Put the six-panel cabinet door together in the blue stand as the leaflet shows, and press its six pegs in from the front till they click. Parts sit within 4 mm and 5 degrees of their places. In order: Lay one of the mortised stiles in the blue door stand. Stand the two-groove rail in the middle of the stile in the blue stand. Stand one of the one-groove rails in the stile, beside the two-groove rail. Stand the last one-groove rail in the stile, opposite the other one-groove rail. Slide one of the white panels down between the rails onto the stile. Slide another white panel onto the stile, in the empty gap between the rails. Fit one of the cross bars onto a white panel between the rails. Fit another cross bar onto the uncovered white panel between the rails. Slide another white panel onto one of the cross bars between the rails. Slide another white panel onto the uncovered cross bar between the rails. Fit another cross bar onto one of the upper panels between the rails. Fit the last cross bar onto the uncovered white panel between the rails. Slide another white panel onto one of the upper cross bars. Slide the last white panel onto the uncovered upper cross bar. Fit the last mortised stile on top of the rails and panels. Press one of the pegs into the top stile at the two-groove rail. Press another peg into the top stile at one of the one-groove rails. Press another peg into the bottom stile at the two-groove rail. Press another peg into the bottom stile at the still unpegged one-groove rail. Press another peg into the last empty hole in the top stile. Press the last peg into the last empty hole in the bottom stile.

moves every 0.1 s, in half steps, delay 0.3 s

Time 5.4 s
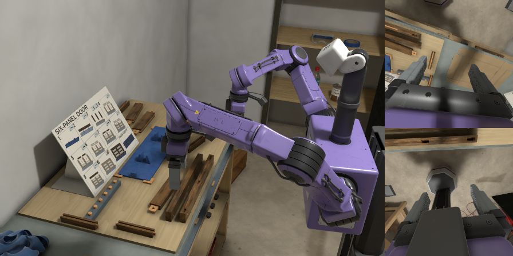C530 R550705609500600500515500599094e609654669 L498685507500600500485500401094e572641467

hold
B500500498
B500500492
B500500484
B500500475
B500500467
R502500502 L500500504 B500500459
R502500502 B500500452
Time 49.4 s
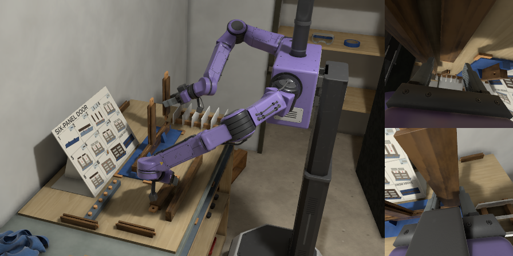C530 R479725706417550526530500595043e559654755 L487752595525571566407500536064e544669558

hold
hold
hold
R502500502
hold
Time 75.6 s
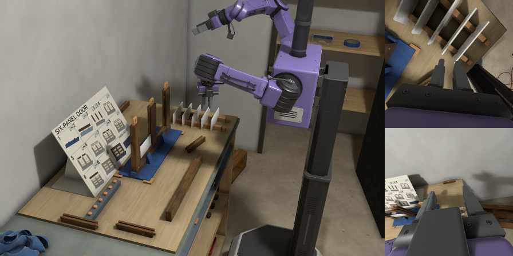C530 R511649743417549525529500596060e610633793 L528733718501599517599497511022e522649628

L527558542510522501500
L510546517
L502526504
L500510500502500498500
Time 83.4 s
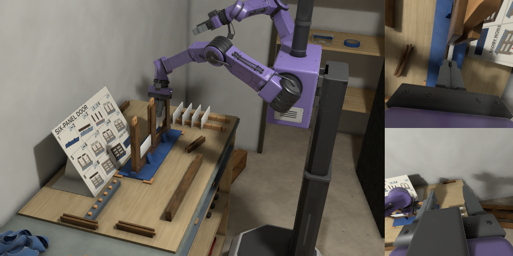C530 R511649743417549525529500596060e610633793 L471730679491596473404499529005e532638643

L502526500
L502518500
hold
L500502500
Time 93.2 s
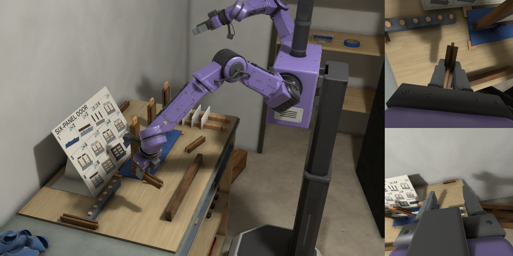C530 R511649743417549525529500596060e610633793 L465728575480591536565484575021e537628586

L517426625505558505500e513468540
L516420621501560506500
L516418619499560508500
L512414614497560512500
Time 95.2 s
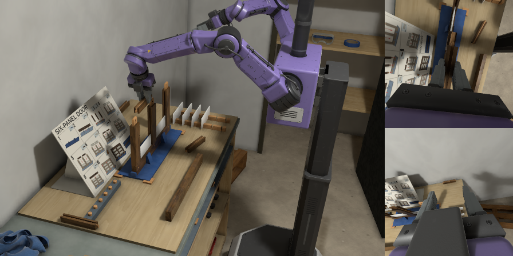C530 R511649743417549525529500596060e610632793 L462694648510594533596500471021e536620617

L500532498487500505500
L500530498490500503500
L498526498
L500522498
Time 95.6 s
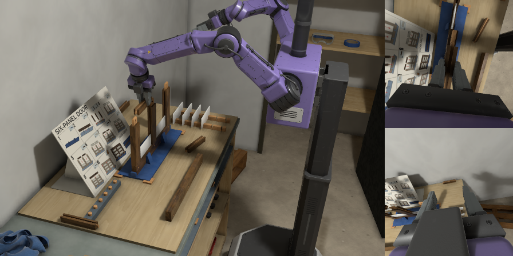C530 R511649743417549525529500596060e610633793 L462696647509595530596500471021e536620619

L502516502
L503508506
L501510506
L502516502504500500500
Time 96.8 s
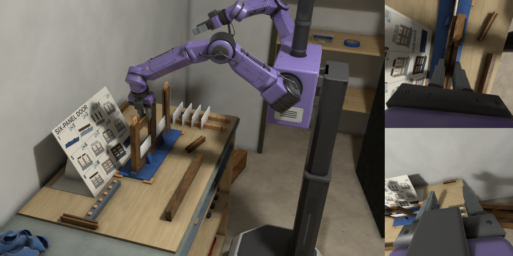C530 R511649743417549525529500596060e610633793 L462715647510594532596499471021e531627619

L500556498
L500540500
L502520500
hold
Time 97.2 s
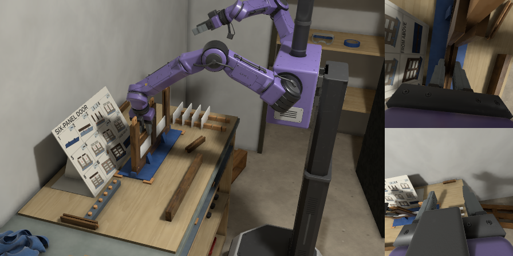C530 R511649743417549525529500596060e610633793 L462732648510594532596500471021e526635620

L502502500
L500502500
hold
hold
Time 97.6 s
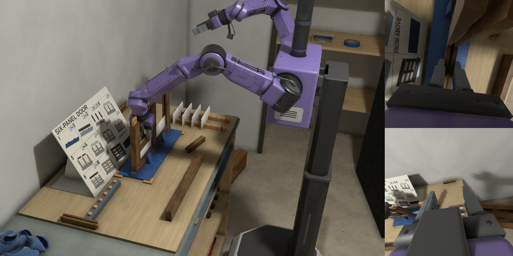C530 R511649743417549525529500596060e610632793 L462737648509594532596500471021e525638620

L500502500500500500513
hold
hold
hold
L500496500
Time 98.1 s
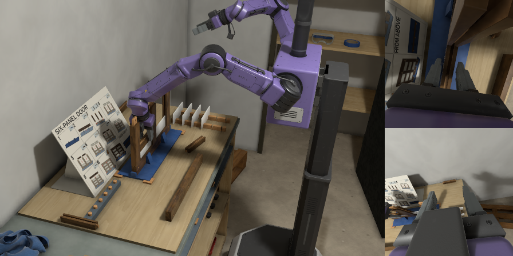C530 R511649743417549525529500596060e610633793 L462737648509594532596500471034e525638620

L500476500
L502456498
L515442496
L531446490
L557462483
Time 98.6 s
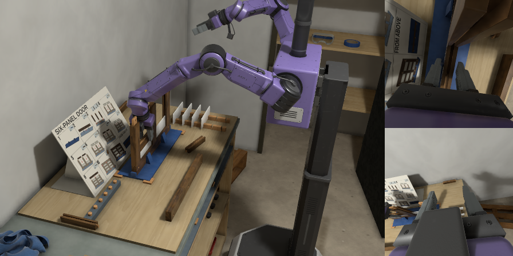C530 R511649743417549525529500596060e610633793 L462736648509594532596500471034e525637620

L582482476e545436491
L604500476497502496500e547438496
L615512484493504491506
L616528510488510486500
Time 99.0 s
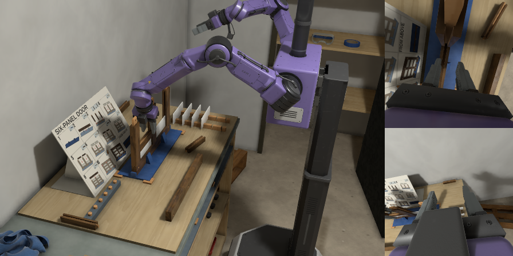C530 R511649743417549525529500596060e610632793 L466727646509594532596501471034e530628618

L612540540486514482500
L603546567486518484500
L593546582487522488500
L583540593493524495500
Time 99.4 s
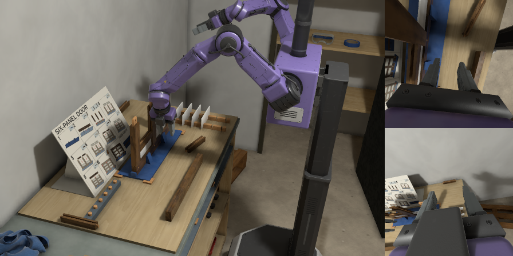C530 R511649743417549525529500596060e610632793 L486728643513595529595496470040e538618618

L577534600500524500500
L572530605509522505500
L563530608517520510500
L551544597521514511500
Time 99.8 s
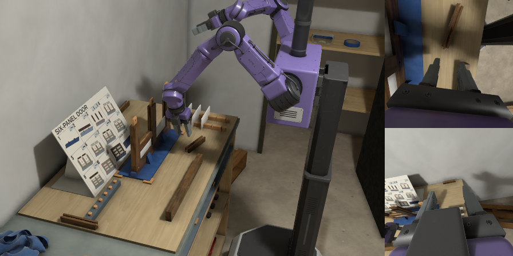C530 R511649743417550525529500596060e610632793 L503737658523595519590486458040e541619631

L535560579521510511500
L521566547
L506556521507504505500
L500534504
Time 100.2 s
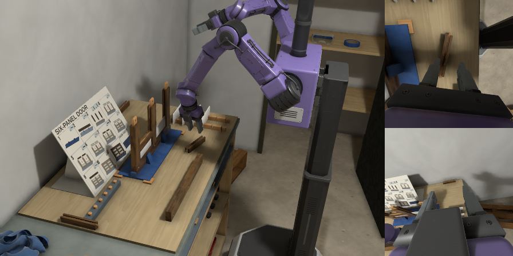C530 R511649743417549525529500596060e610632793 L515743677521595523584494446040e541621638

hold
hold
hold
hold
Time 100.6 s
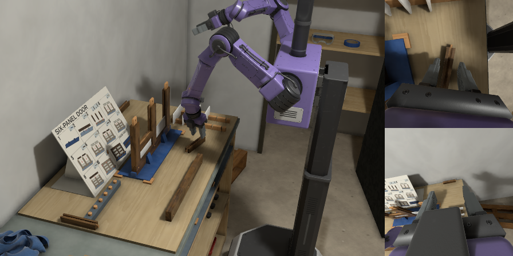C530 R511649743417550525529500596060e610632793 L518753683519594528582500443040e536628639

L498520498
L500538498
L500546498
L500536500
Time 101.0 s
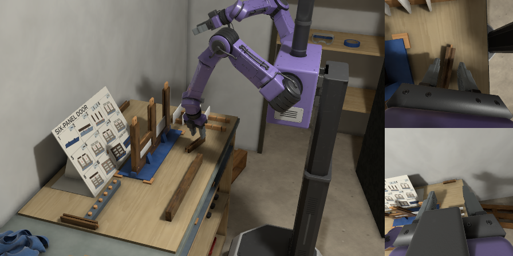C530 R511649743417549525529500596060e610632793 L518753683519594528583500444040e536628639

L500522500
hold
hold
L500498498502500500460
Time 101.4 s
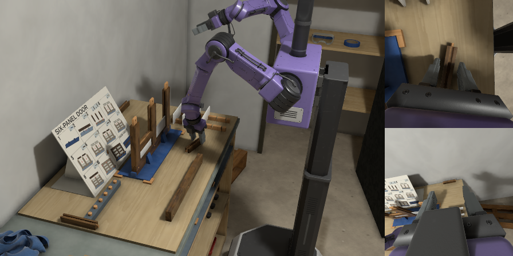C530 R511649743417549525529500596060e610632793 L517760683519594528583500444040e532633640

hold
hold
L500500500
L500496500
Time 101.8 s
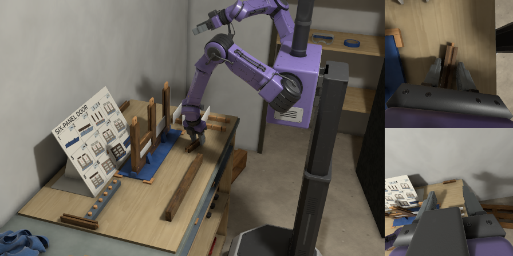C530 R511649743417549525529500596060e610632793 L518761683519594528583501444021e532634639

L500478502
L500458500
L500448500
L500450500
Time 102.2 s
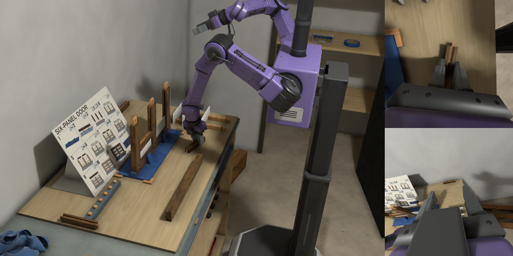C530 R511649743417549525529500596060e610632793 L518761683519594529582501443021e532634639

L500468500
L500484500
hold
hold
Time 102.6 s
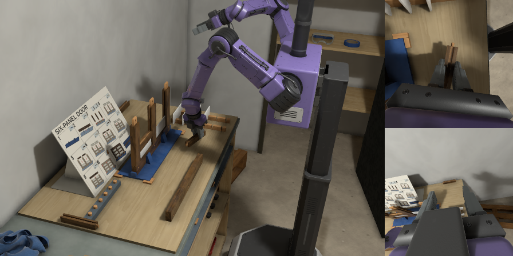C530 R511649743417549525529500596060e610632793 L517752683518594529583501444021e535628638

hold
L500472504500500498500
L497440510503500494500
L487402525507500491500
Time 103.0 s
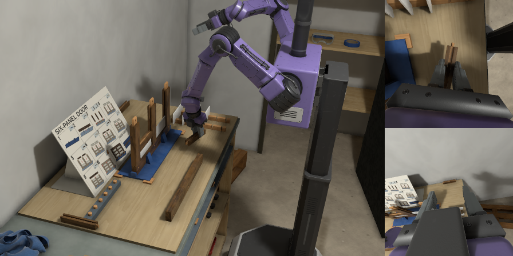C530 R511649743417549525529500596060e610632793 L517751683519594529583501444021e536627638

L477384540512502487500
L462374546512500487500
L448376544510498487500
L433378534505494491500
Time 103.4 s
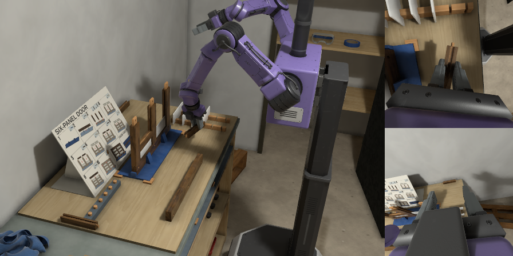C530 R511649743417549525529500596060e610632793 L516740685522592531583499444021e540622636

L424380525500492496500
L416384512496486502500
L409388503491480505500
L404392494489474507500
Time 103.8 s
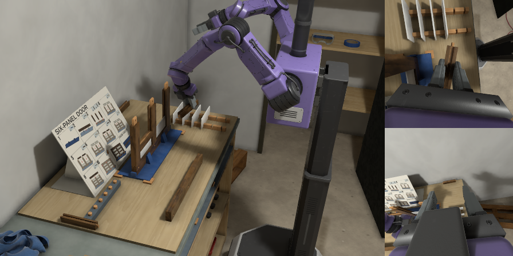C530 R511649743417549525529500596060e610632793 L506717693527589536584497445021e543617632

L399400488489470509500
L399424484491470511500
L405458484491472509500
L435502488493482507500
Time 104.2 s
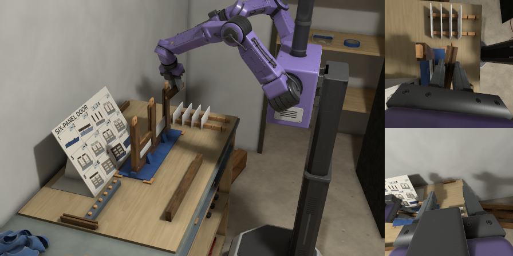C530 R511649743417549525529500596060e610632793 L490697693520592535590497457021e545615633

L466534494
L492536499
hold
L502502500
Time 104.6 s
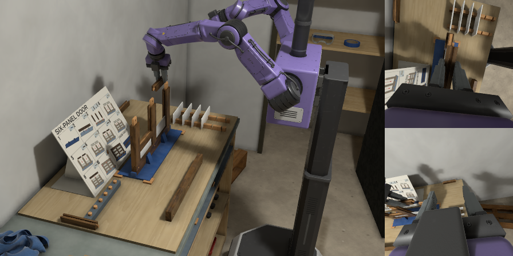C530 R511649743417549525529500596060e610632793 L475690690511594532596499471021e542619635

hold
hold
L500504500500498500500
L500508502498498500500
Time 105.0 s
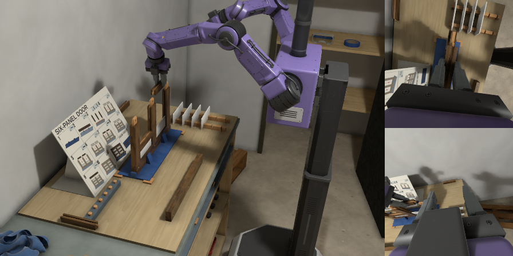C530 R511649743417549525529500596060e610632793 L475694690510594532596500471021e541620635

L500518500494498501500
L500528500490500503500
L500532498489500505500
L500532498489500505500
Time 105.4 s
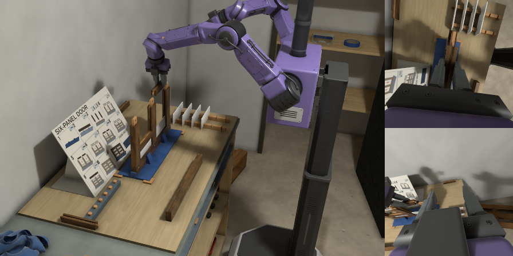C530 R511649743417549525529500596060e610632793 L475695690510594532596499472021e541620636

L500526498
L502522500
L502514502
L502508504
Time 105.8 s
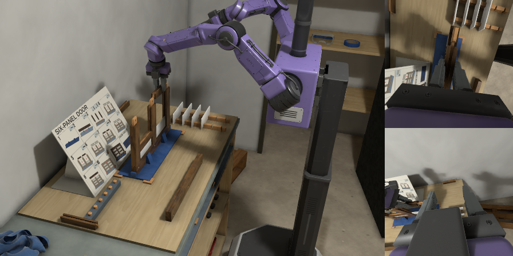C530 R511649743417549525529500596060e610632793 L474700690508596525596500472021e541621639

L502510504
L502516502504500498500
L500530500508500497500
L498544498515500496500
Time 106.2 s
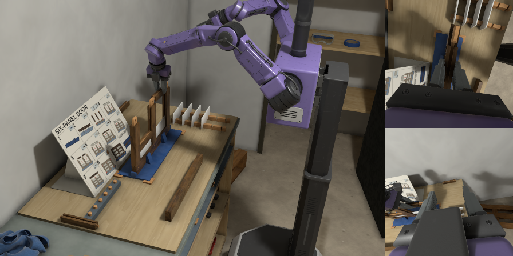C530 R511649743417549525529500596060e610632793 L475703690507597525596500472021e541622640

L498568496
L500586496
L500600498502500500500
L500602502
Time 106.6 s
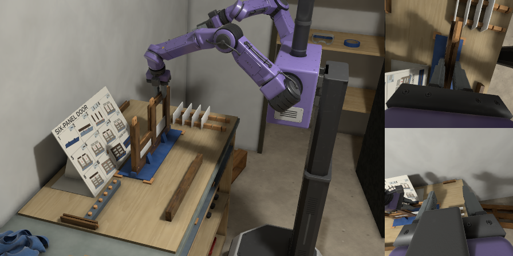C530 R511649743417549525529500596060e610632793 L475709691509595530596500472021e539624639

L500592500500500500500
L500576500
L500554498
L502538498
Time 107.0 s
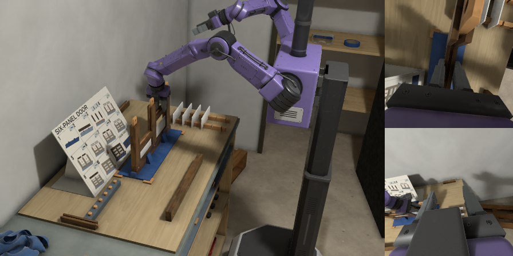C530 R511649743417549525529500596060e610632793 L475727690510594532596500472021e534631639

L502520500
hold
L500504500
hold
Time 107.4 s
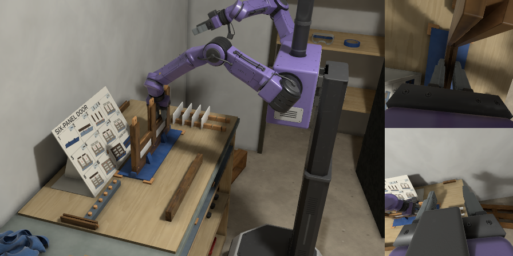C530 R511649743417549525529500596060e610632793 L475737690510594532596500472021e531637641

hold
hold
L500504500498500500513
hold
hold
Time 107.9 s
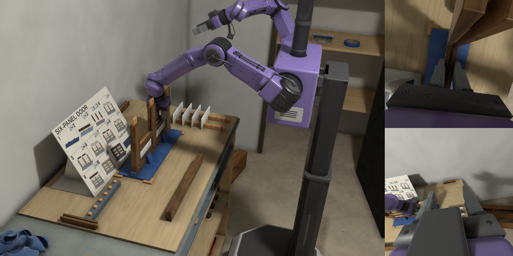C530 R511649743417549525529500596060e610632793 L475737690509594532596500472021e530638640

L500498500500500500500
hold
L502498498
L500488498
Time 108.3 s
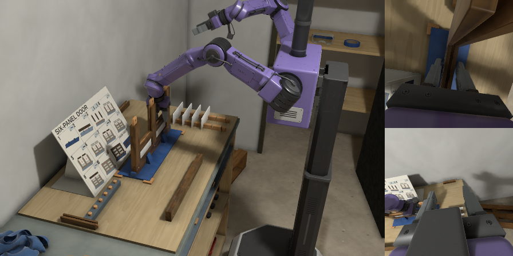C530 R511649743417549525529500596060e610632793 L475738690510594531596500472034e530638641

L500466500
L508446497e522462499
L525440493
L552452484
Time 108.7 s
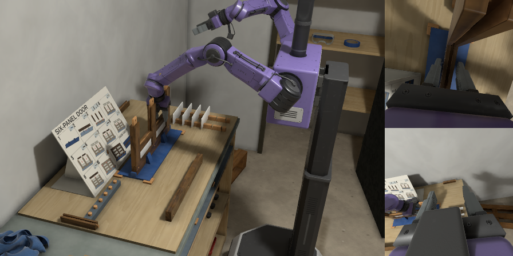C530 R511649743417549525529500596060e610632793 L475736690510594531596500472034e531638641

L577472477
L601492480
L616502494
L600504506e541456493
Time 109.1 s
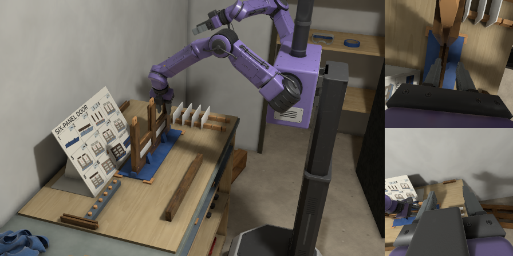C530 R511649743417549525529500596060e610633793 L480727689509594532596500472034e536629640

L561502509e509480473
Le479500453
L502500500498500498500e465510441
Le463516439
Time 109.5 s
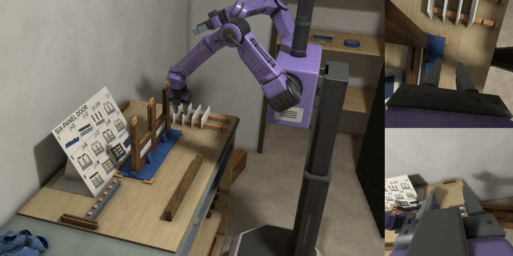C530 R511649743417549525529500596060e610633793 L499727688509594532596500472034e545618638

Le463520439
Le465524441
Le467526444
L512500520500500502488e476522469
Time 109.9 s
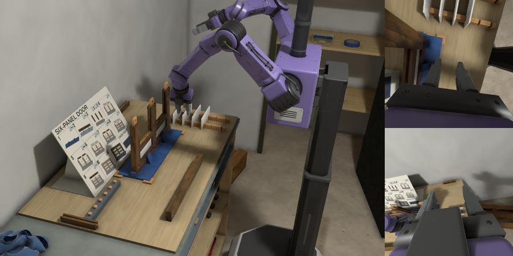C530 R511649743417549525529500596060e610633793 L500727688510595531596499472034e540618629

L538504555498500502500e494510517
L564508590
L575508614496500500500
L574508620496500502500
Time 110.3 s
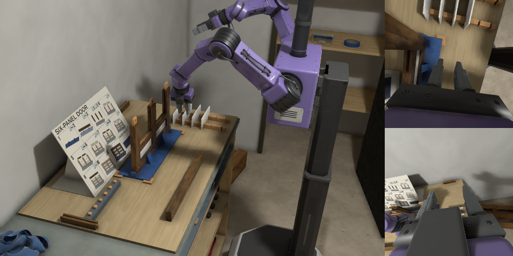C530 R511649743417549525529500596060e610633793 L501727690509595531596500472022e535623619

L568510621494500501500
L564516619e528526598
L562520618496500500500e525540594
L557534612e523550589
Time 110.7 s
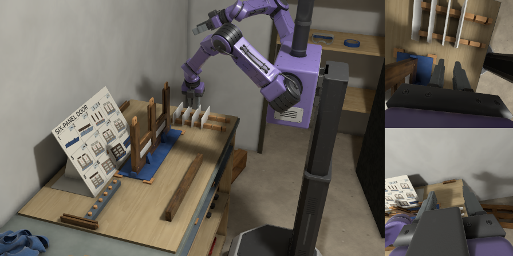C530 R511649744417549525529500596060e610632793 L514728710509596528596499472022e538623633

L549554597498500502500e511566578
L536570571e495572556
L520570537e484564530
L505552513
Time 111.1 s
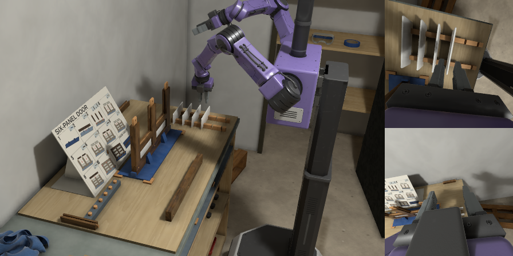C530 R511649743417549525529500596060e610633793 L524733731509596525596498472022e543629652

L498530498
hold
hold
hold
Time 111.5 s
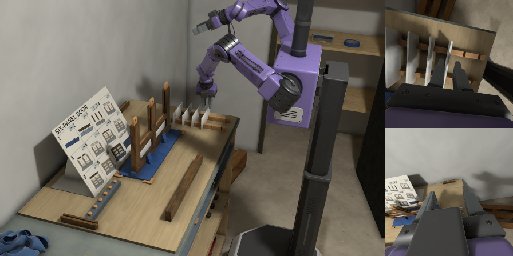C530 R511649743417550525529500596060e610633793 L528745738509597524596498472022e541641659

hold
L498516500e492516501
L500532502e486530502
L500540502e485536504
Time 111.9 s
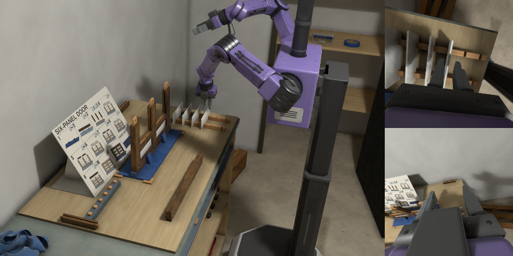C530 R511649743417549525529500596060e610633793 L528745738508597525596499472022e541641660

L500534502
L500522500
hold
hold
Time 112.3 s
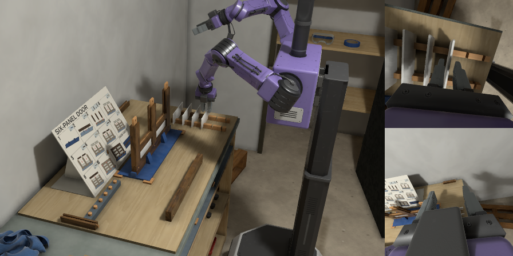C530 R511649743417549525529500596060e610632793 L528750738509597525596499472022e539645660

L500500498500500500478
hold
L500500500
hold
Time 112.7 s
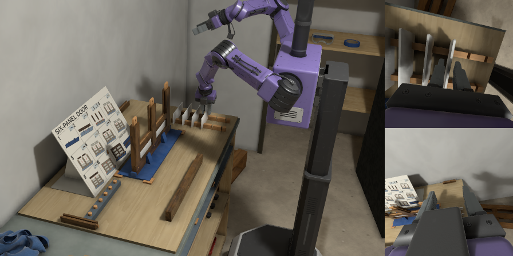C530 R511649743417549525529500596060e610633793 L528752738508597525596499472022e539647660

L502496500
L500478500
L500458500
L500446500
L502450500
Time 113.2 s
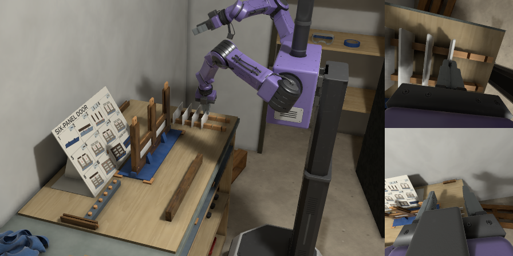C530 R511649743417549525529500596060e610633793 L528752738508597525596499472005e539647660

L502466498
hold
hold
hold
